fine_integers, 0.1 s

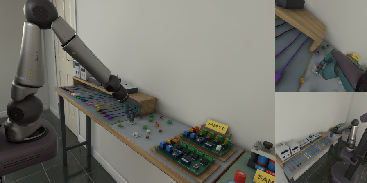R 498 -107 25, 7 -1 -100, 99 -12 7, 0, tips 15 39 124, 17 52 126, 6 44 67, -10 40 59, -21 40 54. Base. Camera -24 -720 375, 65 72 -24, 75 -66 6
49814,-10723,2531,23161,20439,748,0,1508,3924,12351,1693,5206,12553,644,4395,6676,-958,4013,5900,-2117,3995,5355,0,0,0

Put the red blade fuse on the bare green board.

49824,-11078,3118,23160,20446,746,0,1787,5740,11591,2052,3155,11623,643,4396,6474,-961,4113,5684,-2111,4089,5215,1,-1,-1
